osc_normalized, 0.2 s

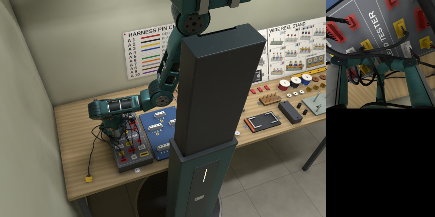R 190 273 836, -2 -1 -100, -53 85 0, 16, tips 0 -23 139, 0 0 127, -22 13 140. Base. Camera -630 386 1924, 61 -26 -75, -38 -93 2

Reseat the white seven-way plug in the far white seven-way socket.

[-0.003, -0.003, -0.009, -0.006, -0.018, 0.014, 0.98, 0.000, 0.000, 0.000, 0.000, 0.000, 0.000, 0.000, 0.000, 0.000, 0.000, 0.000, 0.000]
